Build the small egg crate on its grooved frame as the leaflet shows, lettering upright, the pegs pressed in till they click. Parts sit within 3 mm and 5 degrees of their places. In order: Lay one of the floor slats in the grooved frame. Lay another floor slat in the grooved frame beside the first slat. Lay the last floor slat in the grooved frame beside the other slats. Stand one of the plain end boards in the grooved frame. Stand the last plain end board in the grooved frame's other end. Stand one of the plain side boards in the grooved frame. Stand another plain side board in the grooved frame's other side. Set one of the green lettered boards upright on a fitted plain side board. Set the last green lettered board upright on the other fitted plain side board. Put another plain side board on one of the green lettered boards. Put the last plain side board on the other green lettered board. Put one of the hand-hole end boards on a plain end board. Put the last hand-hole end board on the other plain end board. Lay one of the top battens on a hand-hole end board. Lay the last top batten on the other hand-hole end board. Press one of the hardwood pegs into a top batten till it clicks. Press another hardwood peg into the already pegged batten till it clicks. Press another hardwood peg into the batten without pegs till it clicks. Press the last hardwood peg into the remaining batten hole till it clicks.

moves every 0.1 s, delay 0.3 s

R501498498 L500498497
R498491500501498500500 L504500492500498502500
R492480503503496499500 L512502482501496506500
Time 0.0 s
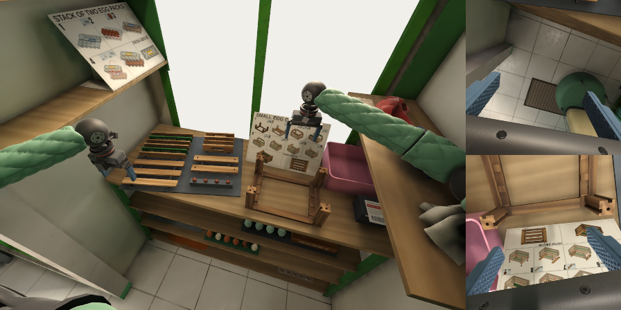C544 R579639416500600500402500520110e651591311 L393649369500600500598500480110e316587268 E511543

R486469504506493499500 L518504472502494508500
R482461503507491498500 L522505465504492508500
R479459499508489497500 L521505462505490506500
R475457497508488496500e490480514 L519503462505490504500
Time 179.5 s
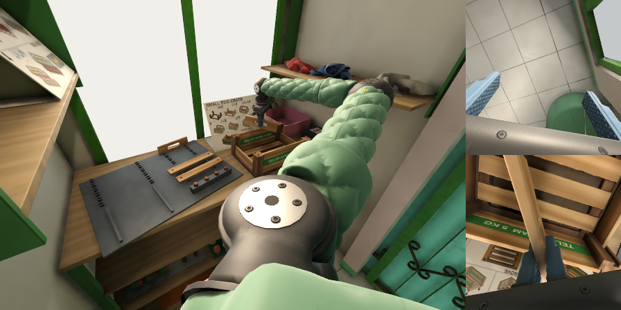C534 R547623496503600504444506417008e605548385 L369657144489598486507514599110e437592042 E428534

R558499509501516499500
R548501507501513499500
R540502505501510499500
R527503503501507499500
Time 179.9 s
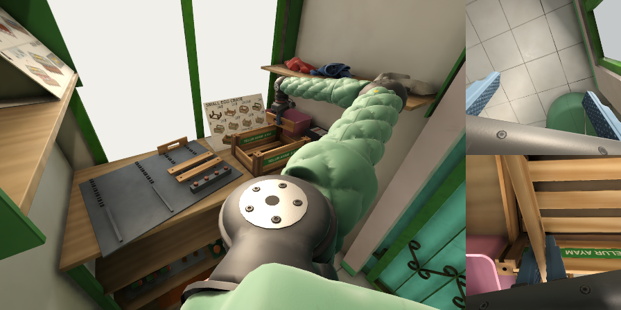C534 R571622500506600504425507435008e609547380 L369657144489598486507514599110e436592042 E428534

R516504501500504499500
R507503500
hold
R500498499
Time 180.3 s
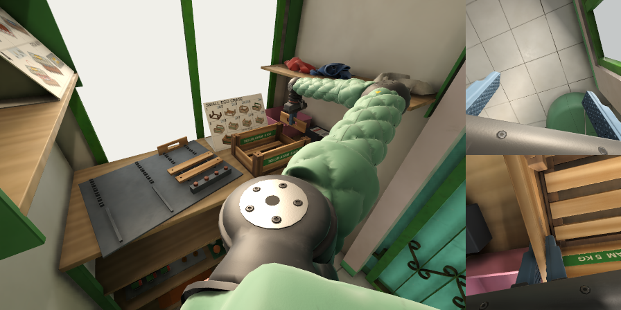C534 R590624504507600504414508449008e610548379 L369657144489598486507514599110e436592042 E428534

hold
hold
R500502498498500499500
R500507497496500498500
R500508498497500498500
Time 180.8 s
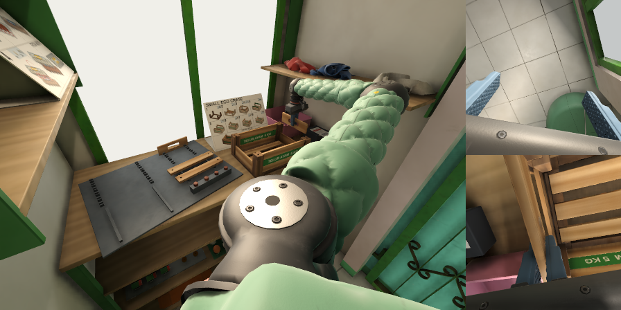C534 R593625504508600503413509451008e610548380 L369657144489598486507514599110e436592042 E428534

R501506499
R501504499
R500502499
R500501500501500501500
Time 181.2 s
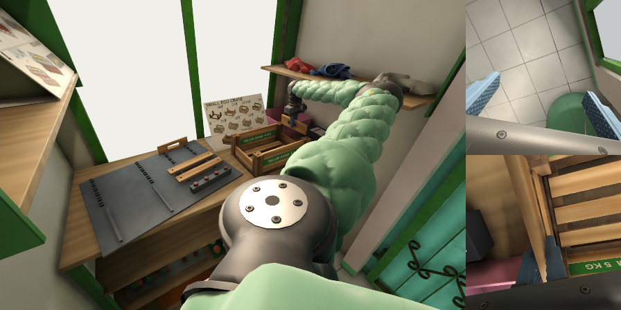C534 R592628504510599500413509451008e608549382 L369657144489598486507514599110e436592042 E428534

R501502499502500501500
R501502498503500502500
R501501498504500502500
hold
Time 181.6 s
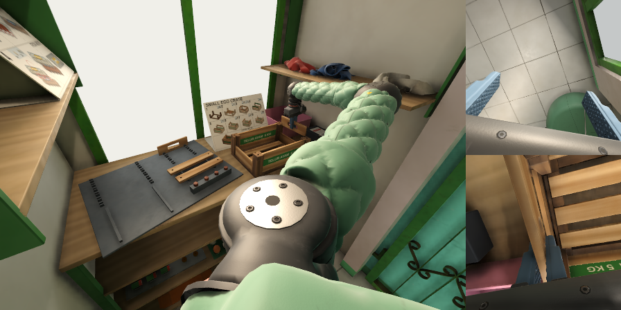C534 R592630504510600500413509451008e607549382 L369657144489598486507514599110e436592042 E428534

hold
hold
hold
R500501499499500502500
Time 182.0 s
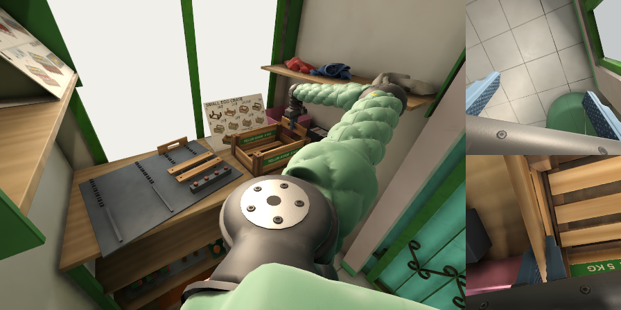C534 R593632504508600504413509452008e610550380 L369657144489598486507514599110e436592042 E428534

R501503499498500504500
R501505499497500505500
R501507499497500505500
R501511499
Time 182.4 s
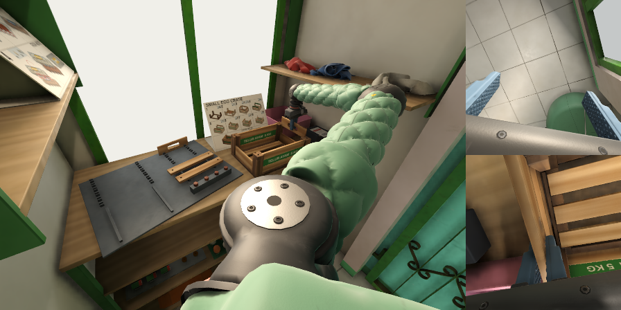C534 R593632504506600503413507451008e610550380 L369657144489598486507514599110e436592042 E428534

R501514499
R501517498
R501517498
R500512499
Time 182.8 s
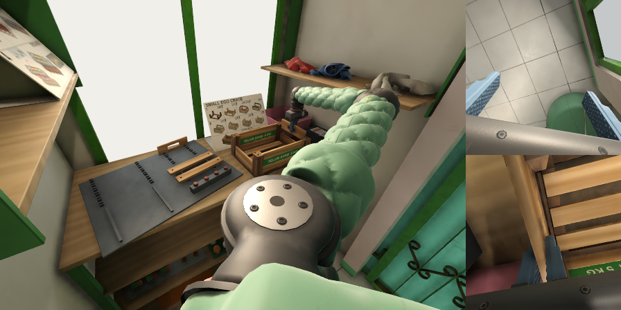C534 R592637504500600500413500451008e608554382 L369657144489598486507514599110e436592042 E428534

R500507499500500500514
hold
R501499499
hold
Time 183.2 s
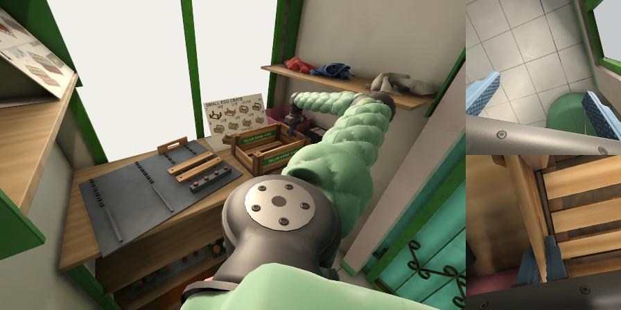C534 R593644504501600500413500451008e607556383 L369657144489598486507514599110e436592042 E428534

hold
hold
R500483499
R499467498501500499518
R494455497501499499500
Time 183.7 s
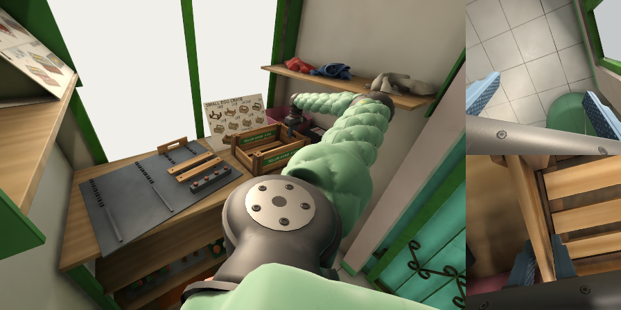C534 R593645504501600500413500451022e607557383 L369657144489598486507514599110e436592042 E428534

R485452496501496499500e504487496
R466464493500491500500e501492498
R447480491499487501500
R435491490499484501500
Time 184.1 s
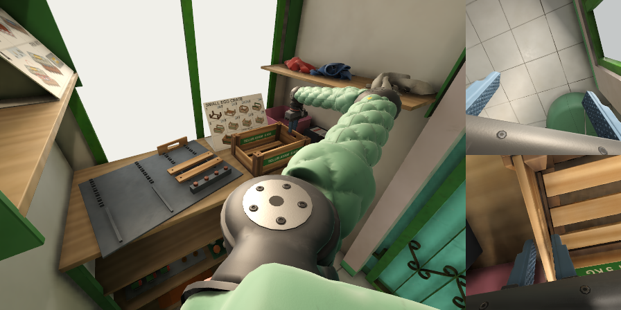C534 R591634504502600501413502451028e609552381 L369657144489598486507514599110e436592042 E428534

R435496490499482501500
R436498490499481501500
R436498490500480501500
R435498491500480501500e481506516
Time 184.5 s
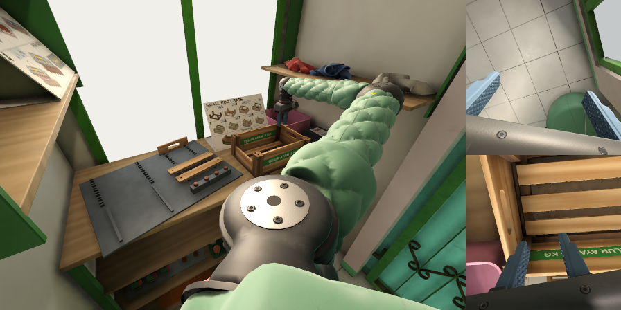C534 R571623501501600501423501436040e608549382 L369657144489598486507514599110e436592043 E428534

R435498492500480500500e478507517
R433498493500479500500e473508521
R434498494500478500500
R437498495500479501500
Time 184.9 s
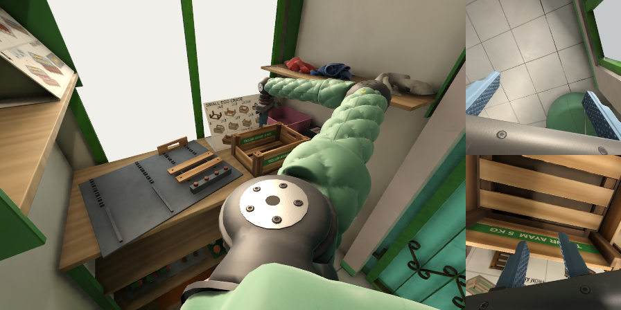C534 R544623498500600500445500417040e602550387 L369657144489598486507514599110e436592042 E428534

R437498496500479501500
R436497497500478500500
R436498497500479500500
R433498498500479500500
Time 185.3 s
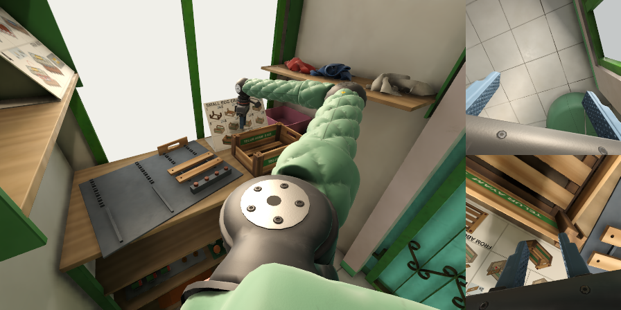C534 R518624496501600500470500405040e591553396 L369657144489598486507515599110e437592042 E428534

R435498499500479500500
R436498500500480500500
R435498501501481501500
R434498502501481501500
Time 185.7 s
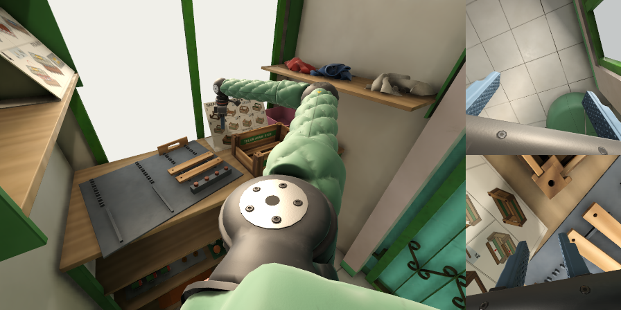C534 R486624495500600500506500400040e574555405 L369657144489598486507514599110e437592042 E428534

R436498502500482500500
R434497502500483500500
R436498503501484500500e436508510
R438501503501485500500e435505506
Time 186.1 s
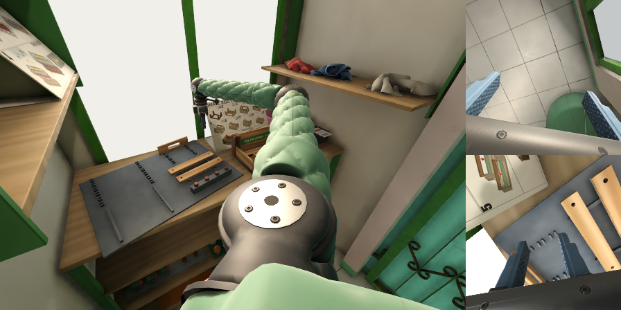C534 R459624496500600500534500406040e553559412 L370657144489598486507515599110e437591042 E428534

R442503503501487501500
R454511502501490501500
R467517501501493500500
R483518501501496500500
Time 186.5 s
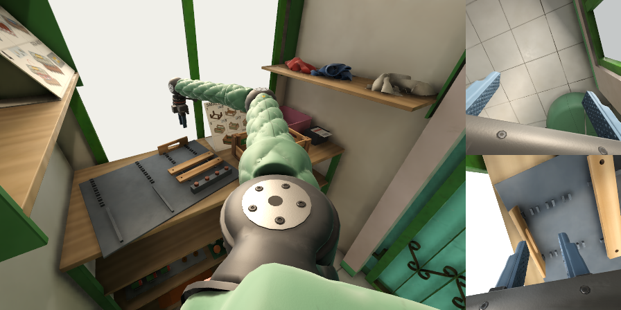C534 R431624498500600499557499418040e527562416 L370657144489598486507515599110e438591042 E428534

R493515500
R499508499
hold
hold
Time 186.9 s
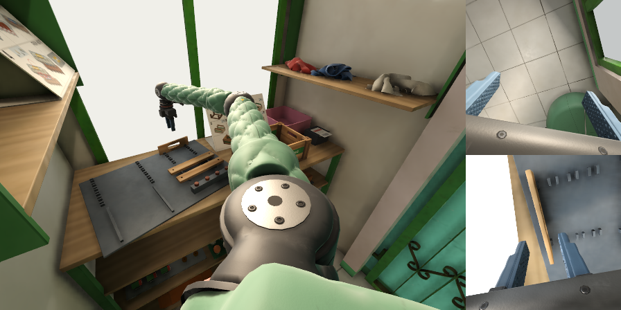C534 R415631499500600500566500425040e511566416 L371657144489598486507514599110e438591042 E428534

hold
R500511499500500500483
R500526499
R501536499
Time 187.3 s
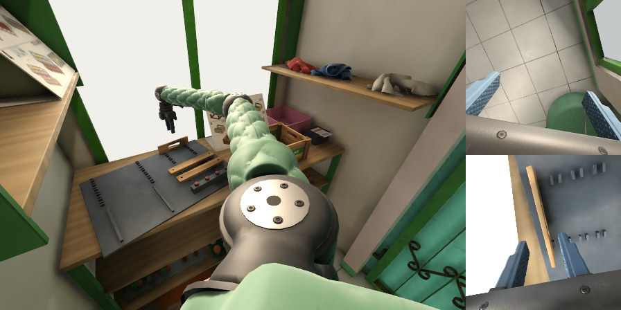C534 R415634499500600500566500425040e510567416 L370657144489598486507514599110e438591042 E428534

R501536499e486512498
R501534498
R500529498
R500523498
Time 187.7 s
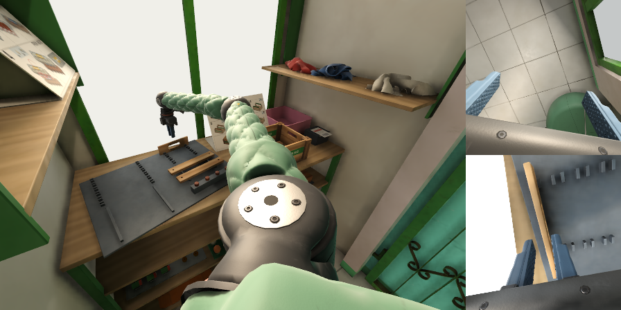C534 R414642500500600500566500425023e508570416 L370657144489598486507514599110e438591042 E428534

R501517499
R501511499
R501505498
R501501498
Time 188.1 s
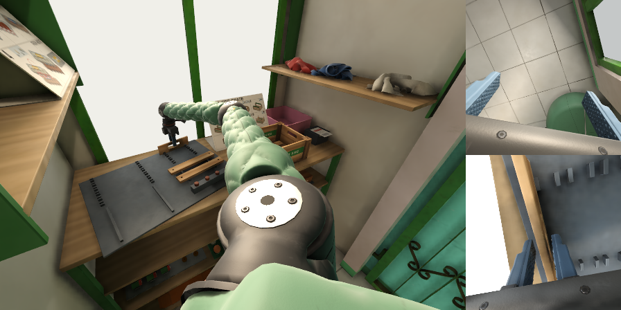C534 R414656499500600500566500425023e505575415 L370657144489598486507514599110e438590042 E428534

hold
R500498499500500500477
hold
hold
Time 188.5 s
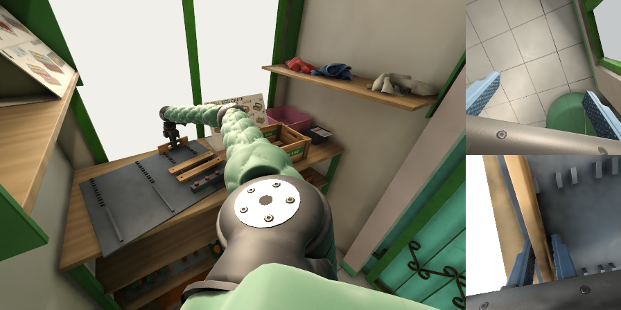C534 R415662499500600500566500425023e505576415 L371657144489598486507514599110e438590042 E428534

R501498499
hold
hold
R501486499
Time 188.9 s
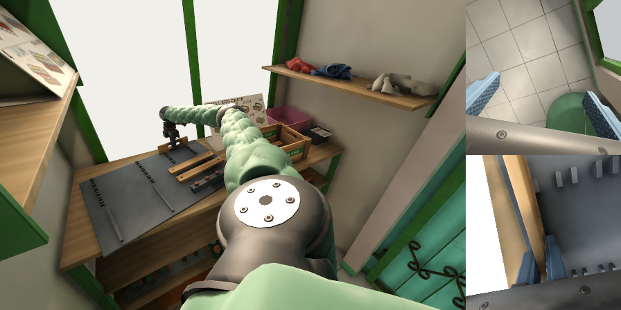C534 R414662499500600500566500425009e504576415 L370657144489598486507514599110e438591042 E428534

R501472499
R501458498
R502449498e505482501
R507442496500502500500e510479502
R514439493500505500500
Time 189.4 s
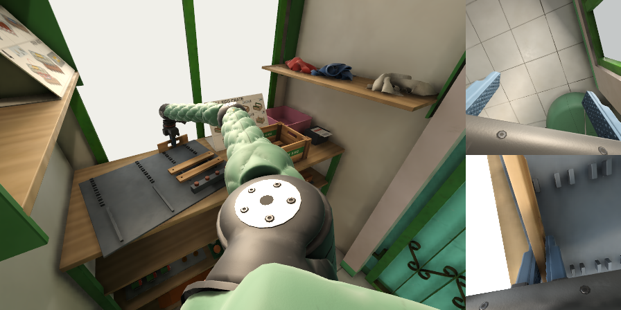C534 R415657499500600500566500425008e506575415 L371657144489598486507514599110e438590042 E428534

R530447488500511500500
R544461482499516500500
R552476480499520500500
R552487479499522500500
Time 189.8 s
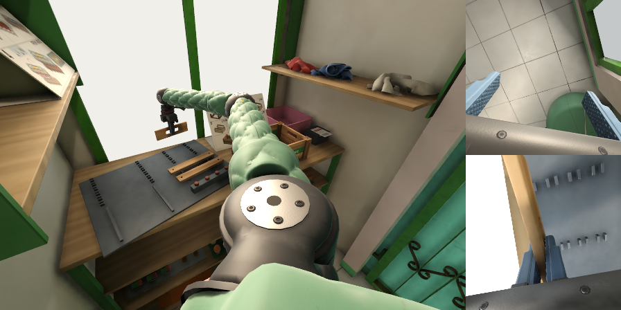C534 R417633498500600501563501423008e515566417 L371657144489598486507514599110e438590042 E428534

R549495479499522500500
R547499480499522500500
R545499481499522500500
R544498481499522500500
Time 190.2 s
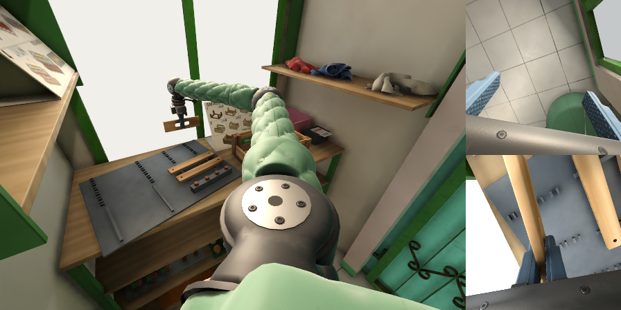C534 R437622490500600501539501408008e539561415 L370656144489598486507514599110e437590042 E428534

R545498481500522500500
R544498482500522500500
R543499482499522500500e536494486
R542498482499522500500e534496485
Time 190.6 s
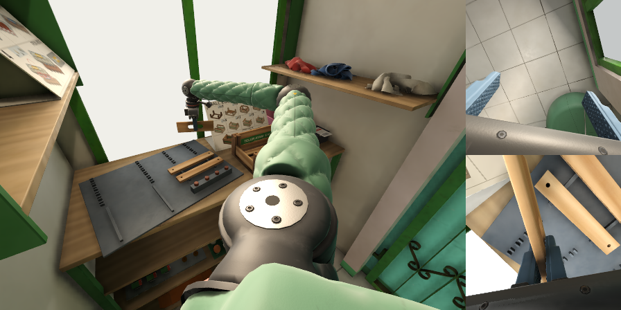C534 R454622483500600500512500401008e560558410 L370657144489598486507514599110e437591042 E428534

R543498482500522500500e535495483
R544499482500522500500e535493481
R544498482499522500500e534493480
R544498482499522500500e533494479
